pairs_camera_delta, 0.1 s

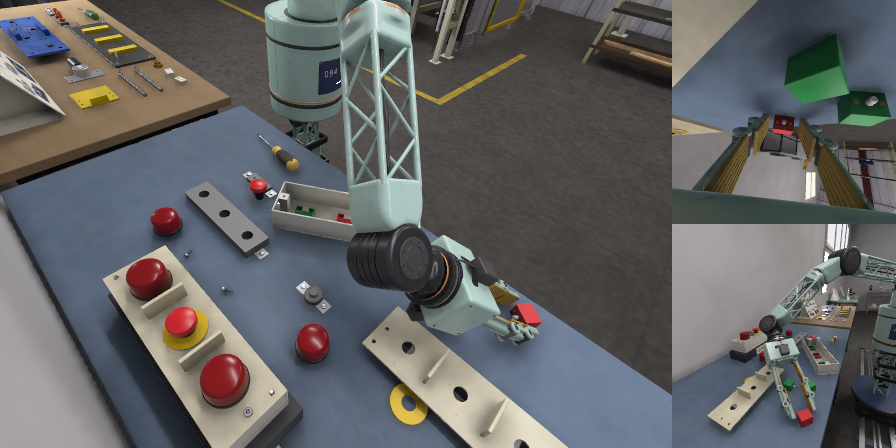R 330 167 616, 77 36 53, -11 -74 67, 59. Base. Camera 569, 8 -67 -74

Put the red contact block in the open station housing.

rotation rx=+0.0 ry=+0.3 rz=+0.3 grip=-31
